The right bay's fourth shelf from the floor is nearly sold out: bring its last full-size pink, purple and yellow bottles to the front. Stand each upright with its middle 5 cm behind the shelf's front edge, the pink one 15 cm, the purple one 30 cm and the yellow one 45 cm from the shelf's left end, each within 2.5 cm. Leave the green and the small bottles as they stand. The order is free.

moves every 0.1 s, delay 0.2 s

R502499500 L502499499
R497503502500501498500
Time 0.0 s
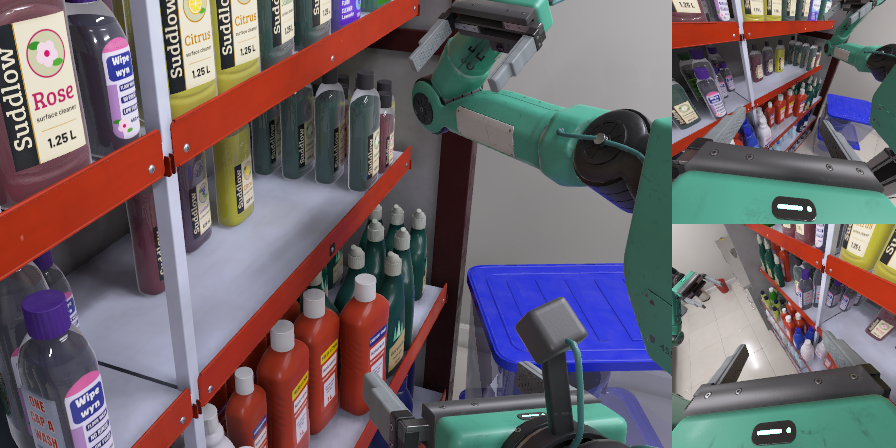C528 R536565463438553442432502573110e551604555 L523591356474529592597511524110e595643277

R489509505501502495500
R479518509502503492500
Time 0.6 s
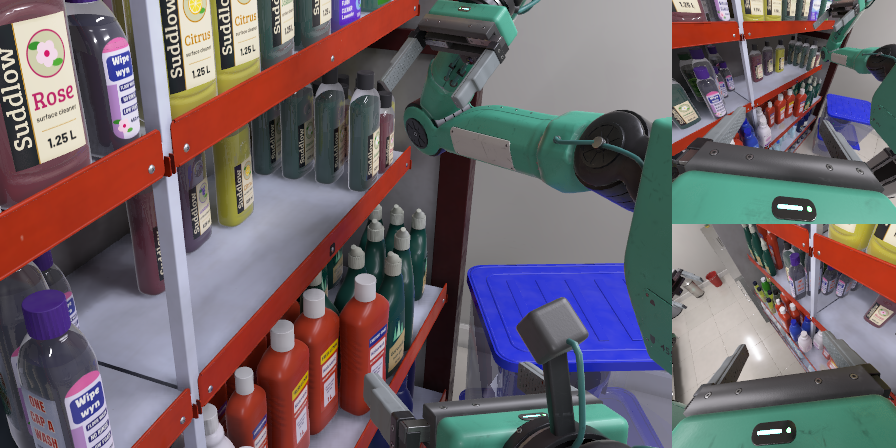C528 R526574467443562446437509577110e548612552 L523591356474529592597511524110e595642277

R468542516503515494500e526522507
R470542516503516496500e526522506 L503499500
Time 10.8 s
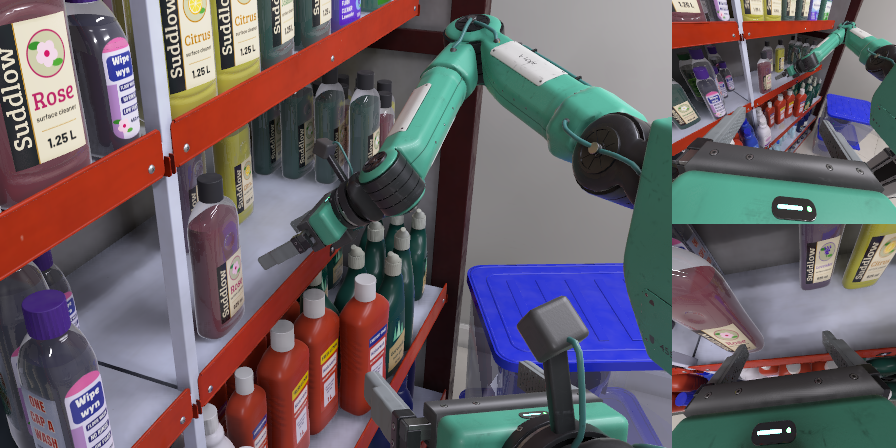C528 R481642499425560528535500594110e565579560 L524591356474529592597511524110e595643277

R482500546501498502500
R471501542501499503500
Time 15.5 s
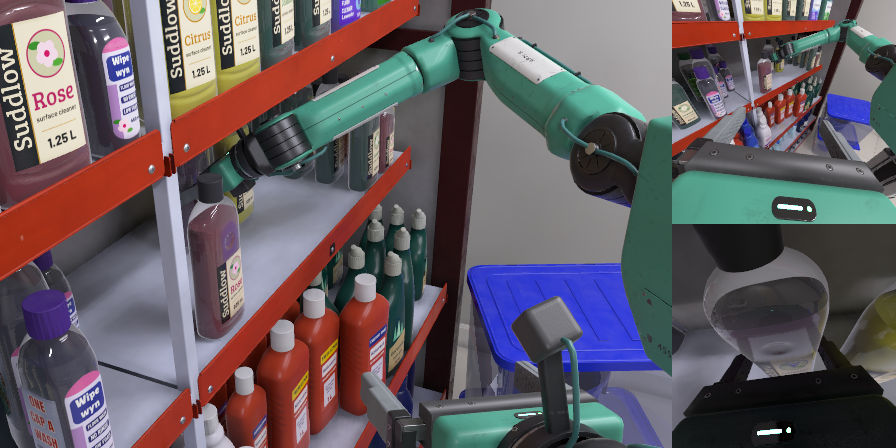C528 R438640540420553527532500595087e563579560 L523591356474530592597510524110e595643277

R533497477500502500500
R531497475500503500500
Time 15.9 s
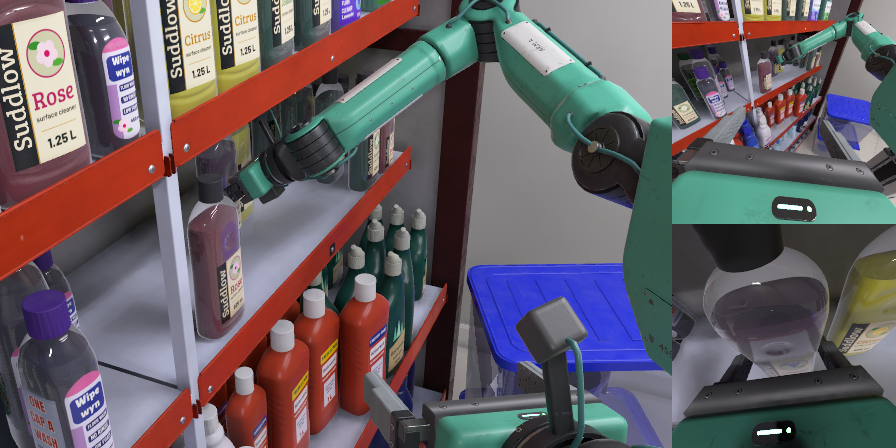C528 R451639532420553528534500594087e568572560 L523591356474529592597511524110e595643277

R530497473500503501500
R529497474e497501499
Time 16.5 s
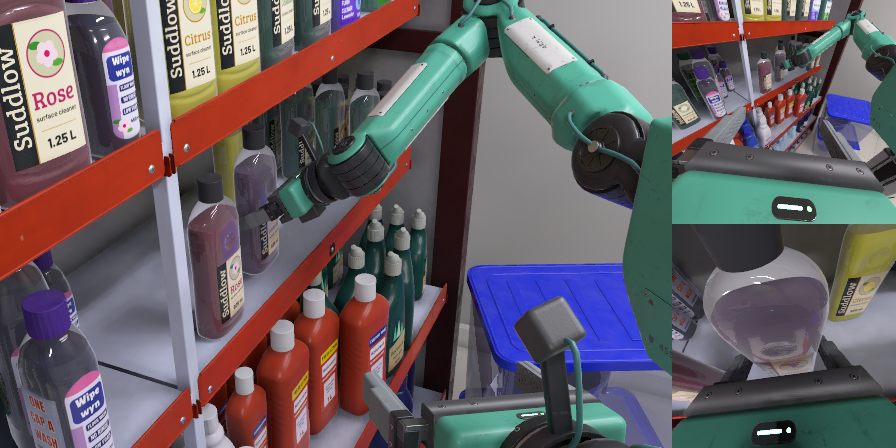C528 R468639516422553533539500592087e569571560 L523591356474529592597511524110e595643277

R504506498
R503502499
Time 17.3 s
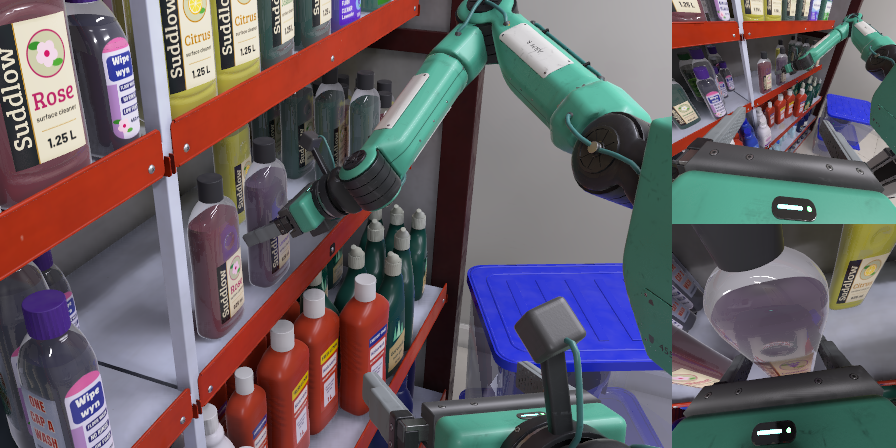C528 R472643513422553533539500592087e567573560 L523591356474529592597511524110e595643277

R521498491499500497500
R531496487498500495500
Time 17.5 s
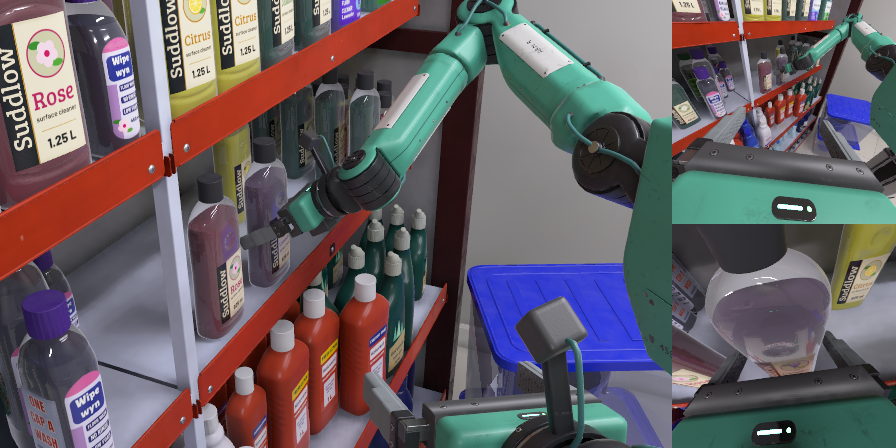C528 R472643513422553533539500592110e567574560 L523591356474529592597511524110e595642277

R536495485498500494500
R531495487498500495500
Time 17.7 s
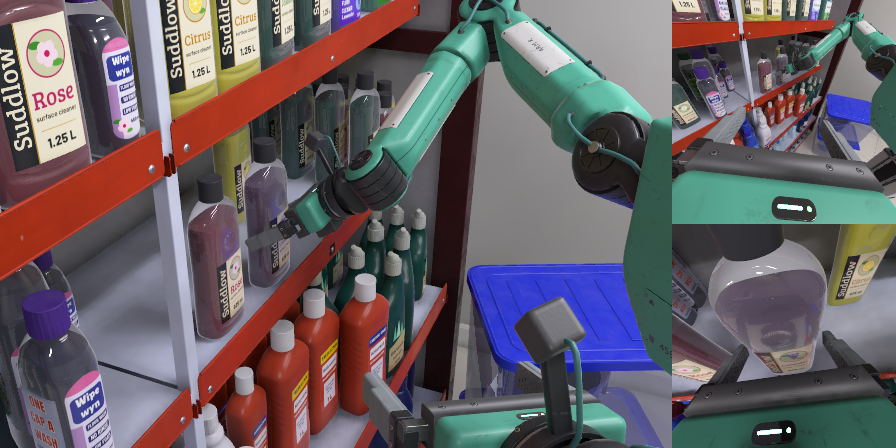C528 R475643512423555533539500592110e568572560 L523591356474529592597510524110e595643277

R522496491498500497500
R511498496499500498500
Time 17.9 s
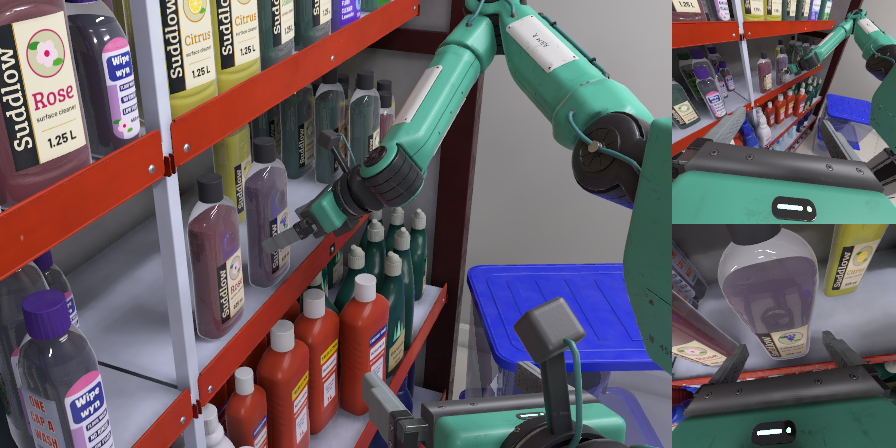C528 R483642509426559532539500592110e571569560 L523591356474529592597510524110e595643277

hold
hold
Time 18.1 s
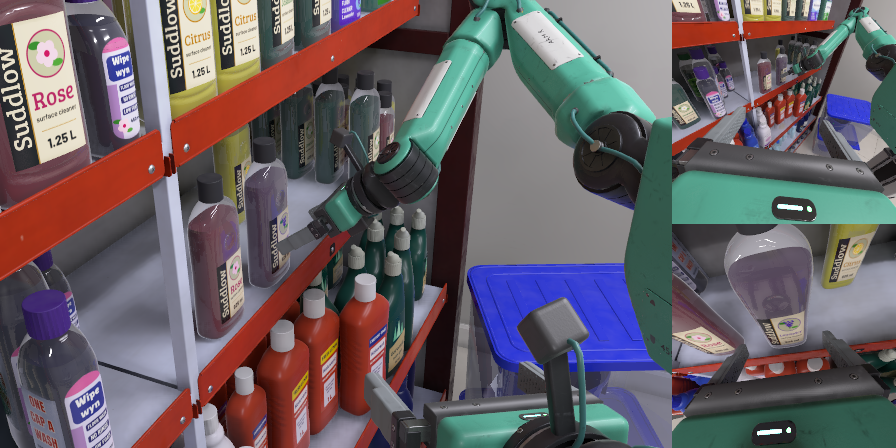C528 R487641506427561531539500592110e572567560 L524591356474529592597511524110e595643277

hold
hold
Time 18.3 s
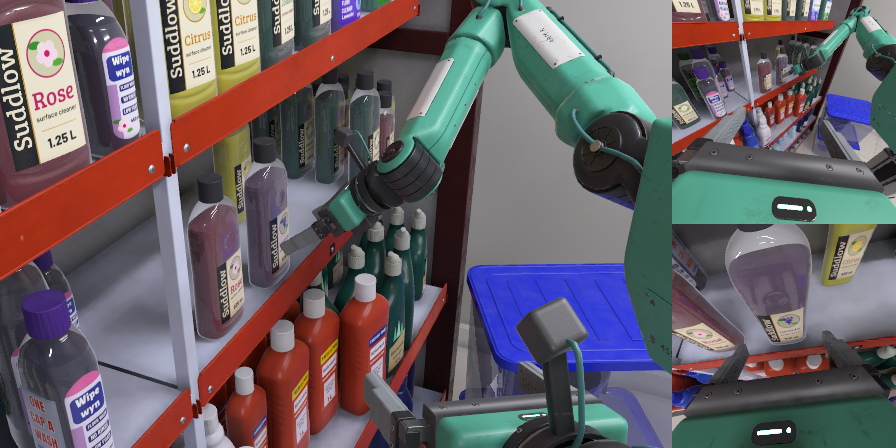C528 R488641506427562531539500592110e572566560 L523591356474529592597511524110e595643277

hold
hold
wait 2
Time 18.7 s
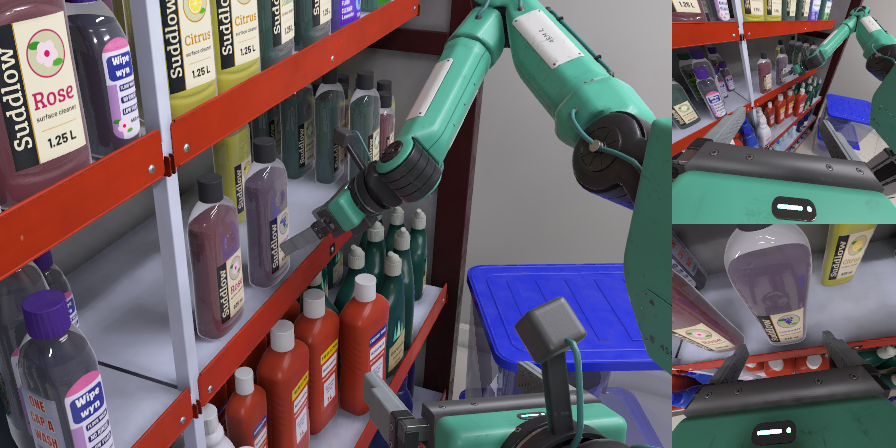C528 R488642506428562531539500592110e572566560 L523591356474529592597511524110e595643277

R505500509
R509500519
R514499531500499500500
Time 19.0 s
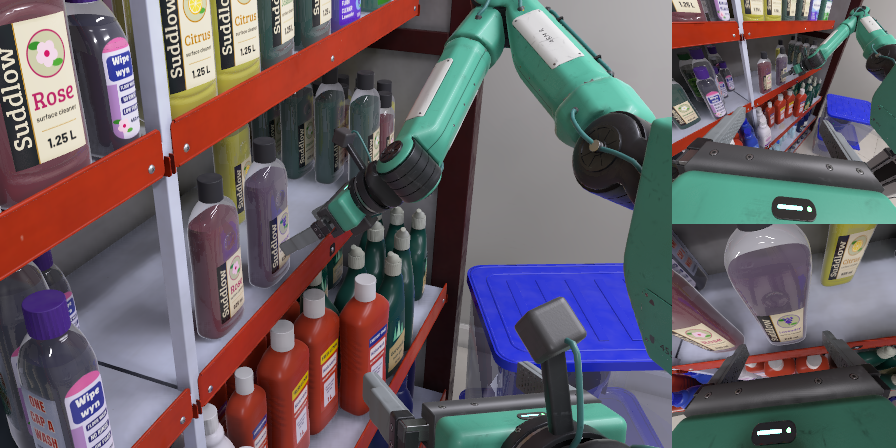C528 R488642506428562531539500592110e572566560 L523591356474529592597511524110e595643277

R518498540
R519498547500498500500
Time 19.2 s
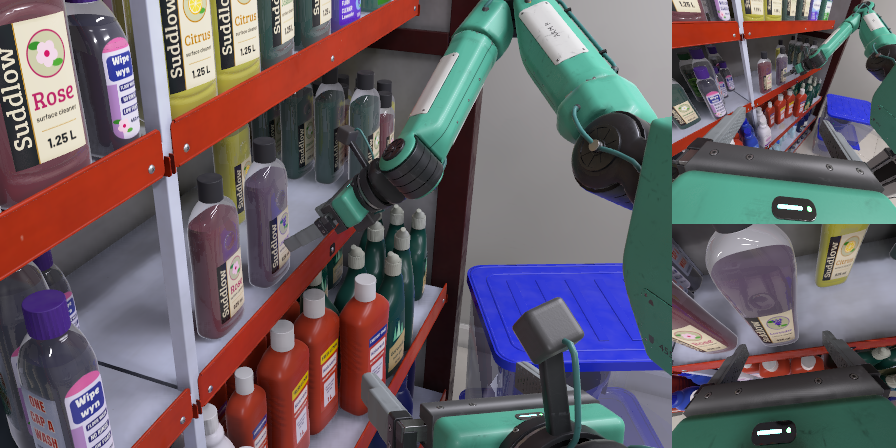C528 R490642512427562531539500592110e576562559 L523591356474529592597510524110e595643277

R517499549
R510500550500498500500e541495499
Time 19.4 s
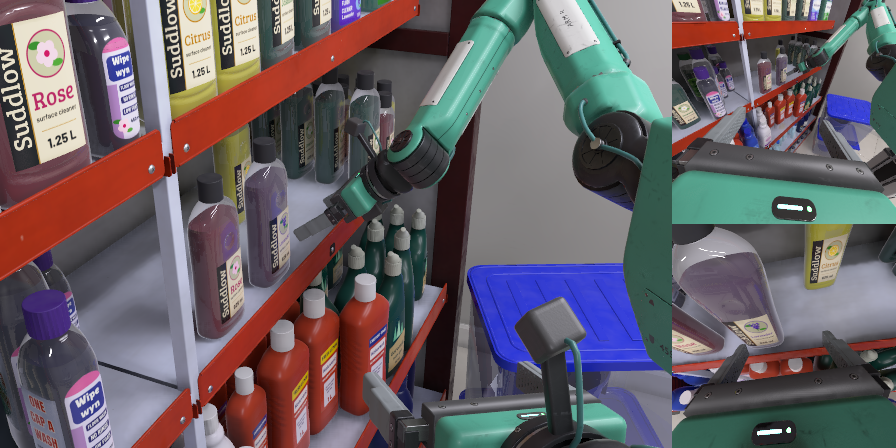C528 R493642521427562530538500592110e584554557 L523591356474529592597511524110e595643277

R500500551e539515507
R485500548501499502500e526531514
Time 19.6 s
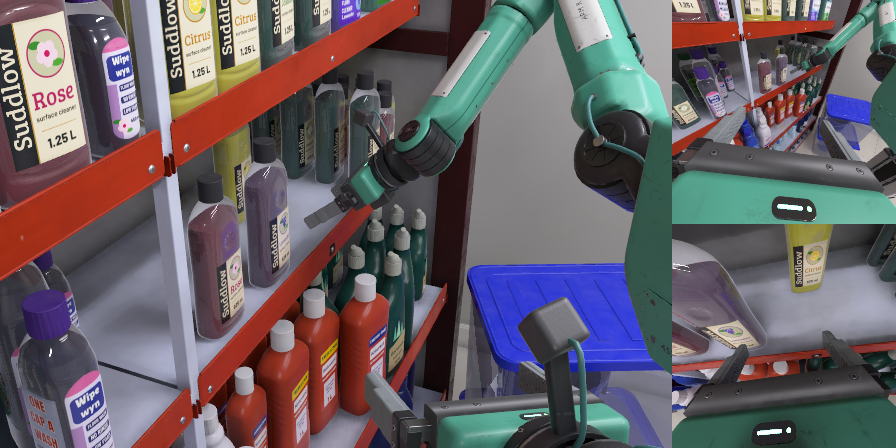C528 R496642531427562529537500593110e593548555 L524591356474529592597511524110e595643277

R473500542502500504500e509539517
R462500533502500505500e492539516
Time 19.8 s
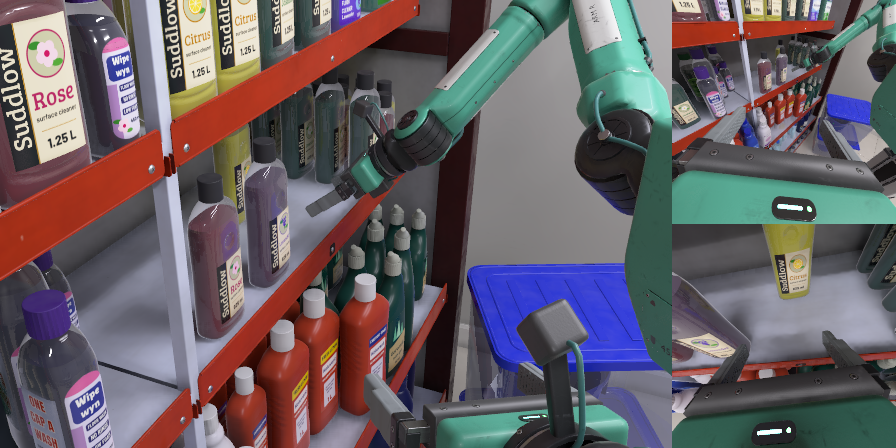C528 R495642542426561528536501593110e602550556 L523591356474529592597511524110e595643277

R458500524502500505500
R462499516502500504500
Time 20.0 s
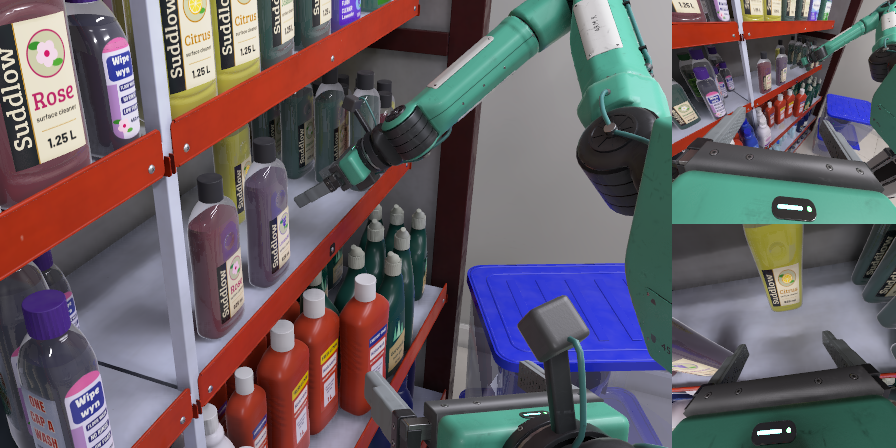C528 R489642551424558529536501593110e605558560 L524591356474529592597511524110e595642277

R469498511502500503500
R479498508
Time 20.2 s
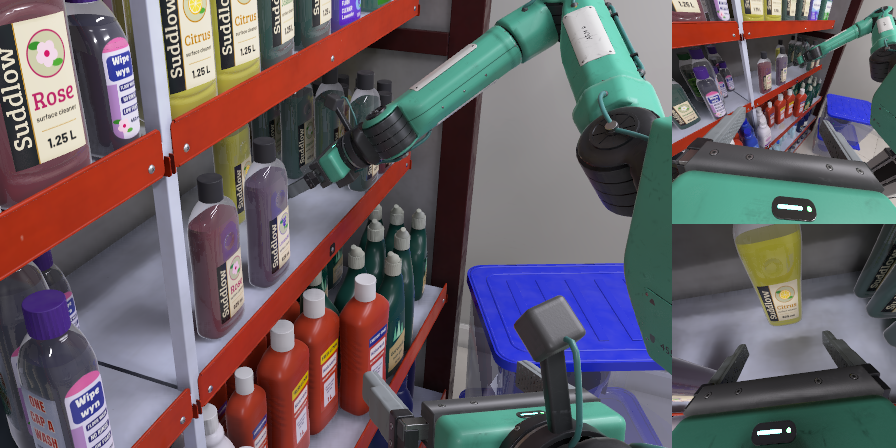C528 R480643556422556529535501594110e601565562 L523591356474529592597510524110e595643277

R487498505501501502500
R494498502
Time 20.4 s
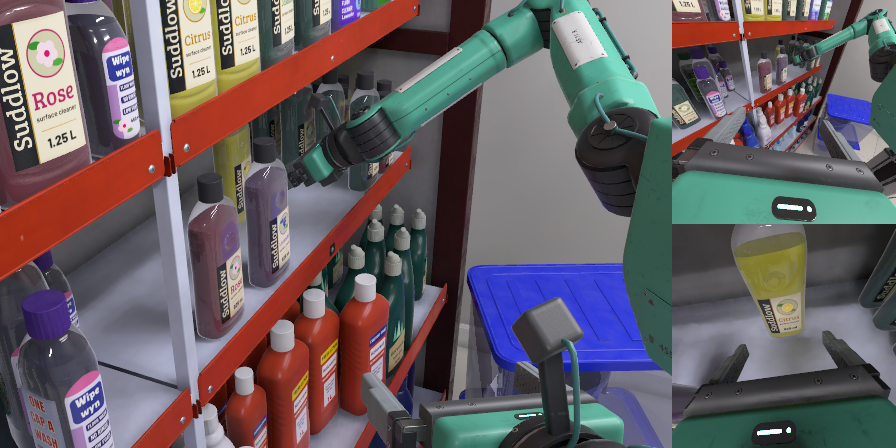C528 R473643558421554530535500594110e596568563 L523591356474529592597510524110e595643277

hold
hold
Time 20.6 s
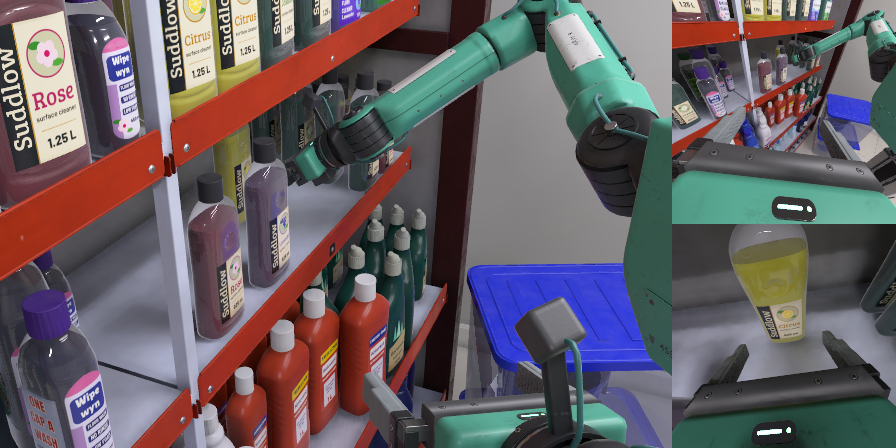C528 R471643559421553530536500593110e594569564 L523591356474529592597511524110e595643277

hold
R494499502
R487499506
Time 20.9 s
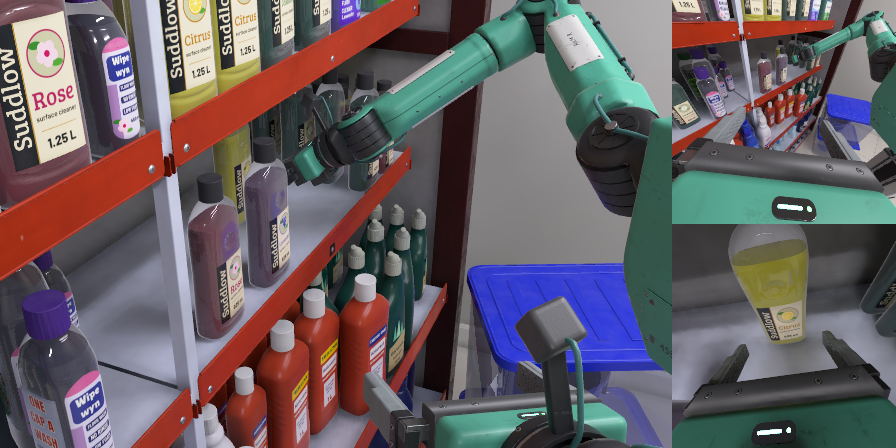C528 R470643559421553530536500593110e593570564 L523591356474529592597511524110e595643277

R480499509
R477499510500501500500
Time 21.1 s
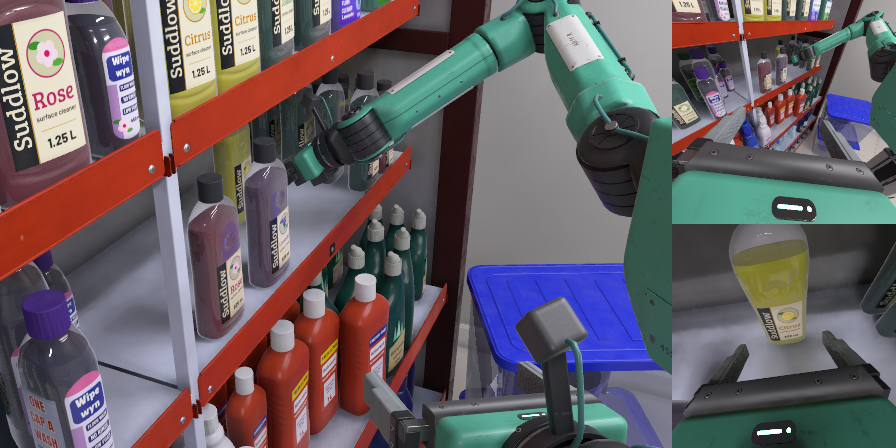C528 R470643559421553530536500593110e593570564 L523591356474529592597511524110e595643277

R476499509
R477499509
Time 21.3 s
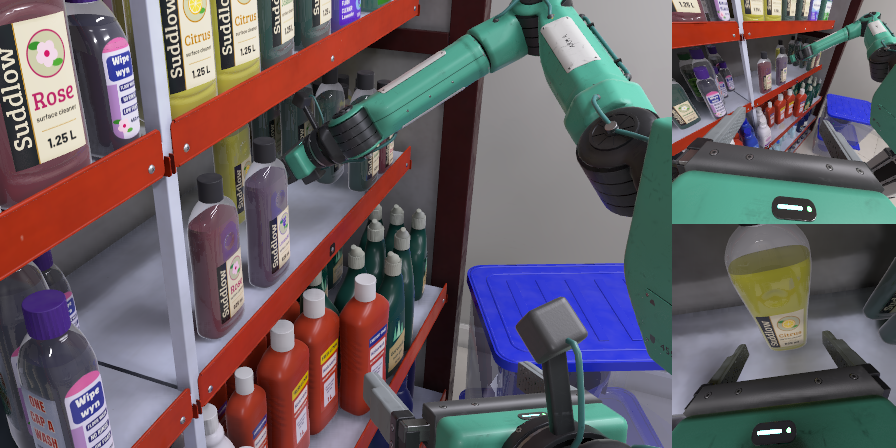C528 R465643561421553530536500593110e589571564 L523591356474529592597511524110e595643277

R480498508
R484498507
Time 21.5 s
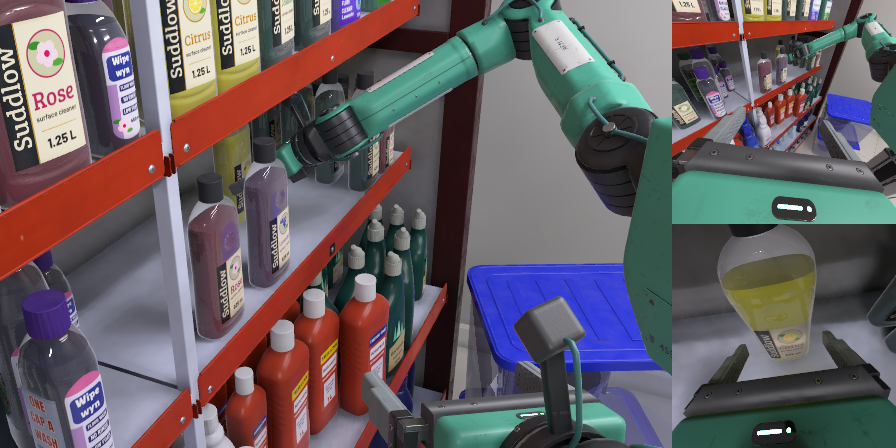C528 R460643563421553531536500593110e585573564 L523591356474529592597510524110e595643277

R488498505
R492498503
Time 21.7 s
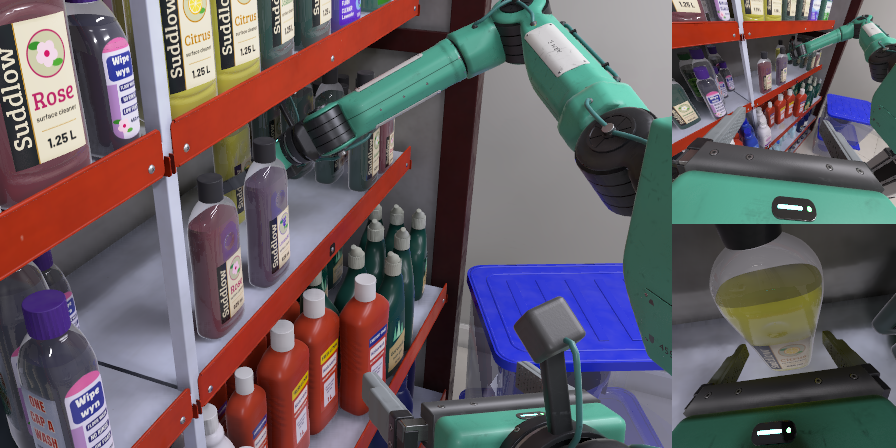C528 R455643565421553531536500593110e582575564 L523591356474529592597511524110e595643277

hold
hold
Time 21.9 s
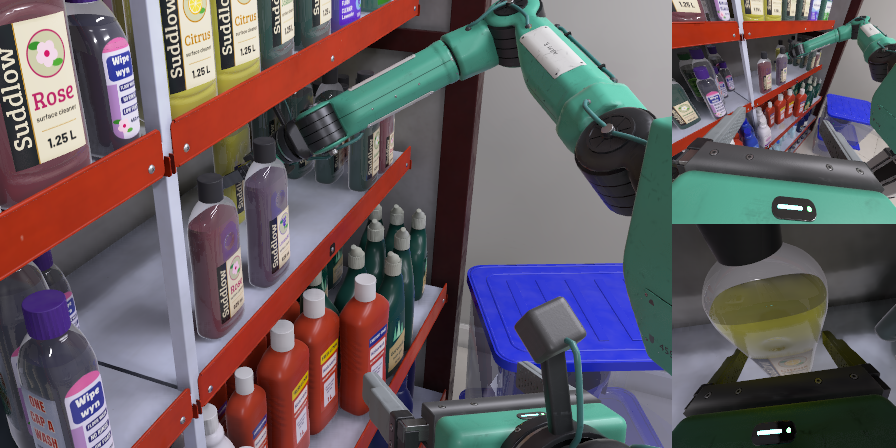C528 R452643566421553531536500593110e579576564 L523591356474529592597511524110e595643277

hold
R502498500500500500473
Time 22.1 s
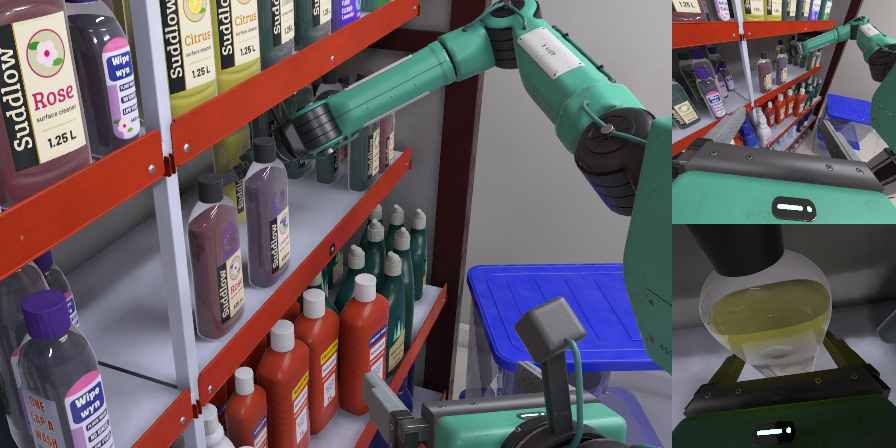C528 R451643567421553531537500593110e579577564 L523591356474529592597511524110e595643277

hold
hold
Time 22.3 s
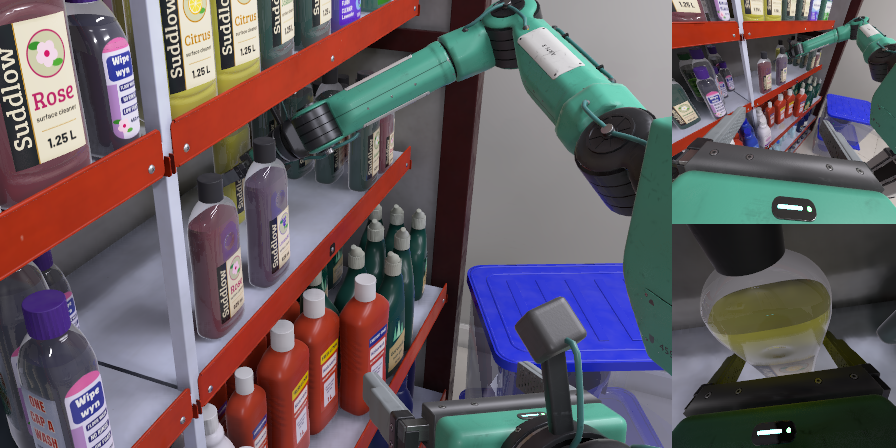C528 R451643567421553531537500593110e579577564 L523591356474529592597511524110e595643277

hold
R501497499
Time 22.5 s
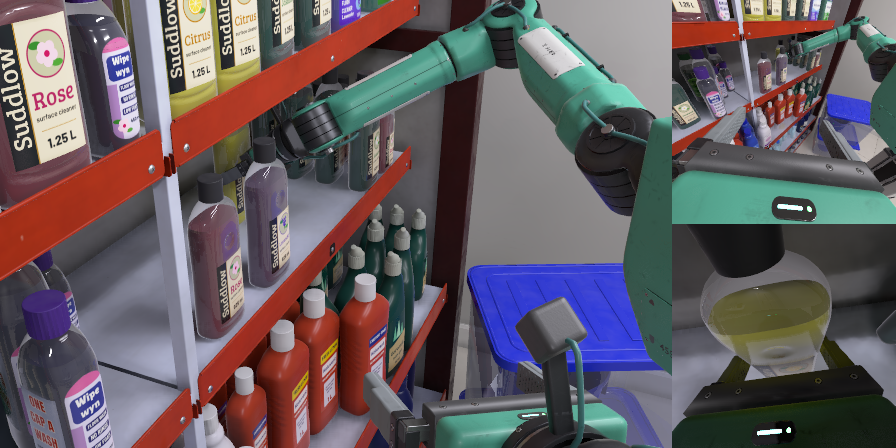C528 R451643567421553531536500593088e579576564 L523591356474529592597511524110e595643277

R501494499500500500494
R501490499
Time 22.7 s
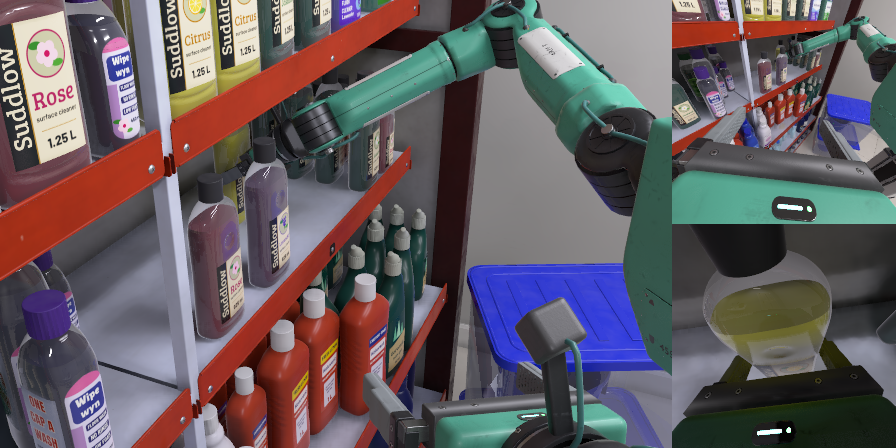C528 R451643567421553531536500593087e579576564 L523591356474529592597510524110e595643277

R502488499
R503489499
